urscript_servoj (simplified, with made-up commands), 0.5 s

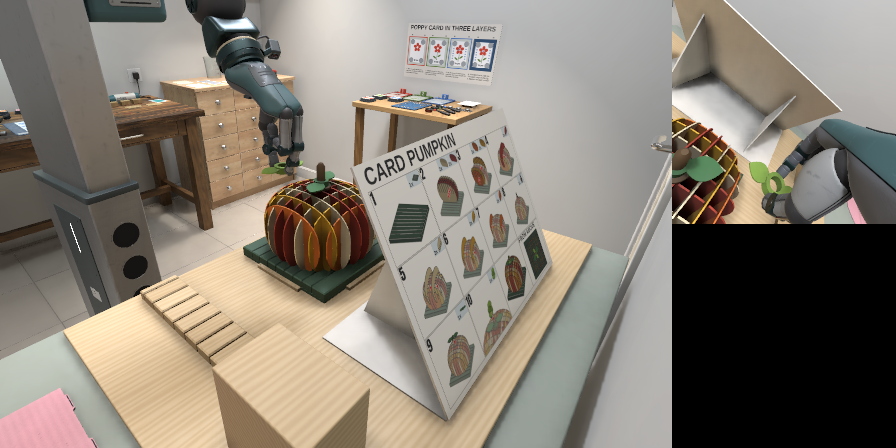R joints 102 58 96 -11 0, -58 -600 1061, 0 0 -100, -22 -98 0, 11, tips 15 29 124, 15 65 125, 6 44 67. Torso joints 941. Base. Camera -449 -968 1246, 73 50 -47, 57 -82 1
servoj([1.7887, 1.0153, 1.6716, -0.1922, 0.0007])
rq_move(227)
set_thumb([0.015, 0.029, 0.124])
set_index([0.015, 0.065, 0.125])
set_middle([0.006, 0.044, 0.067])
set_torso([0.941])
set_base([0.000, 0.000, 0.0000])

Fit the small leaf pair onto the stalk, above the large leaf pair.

servoj([1.7888, 1.0166, 1.6693, -0.1907, 0.0002])
rq_move(255)
set_thumb([0.016, 0.033, 0.123])
set_index([0.016, 0.061, 0.124])
set_middle([0.006, 0.044, 0.068])
set_base([0.158, -0.016, -0.2158])
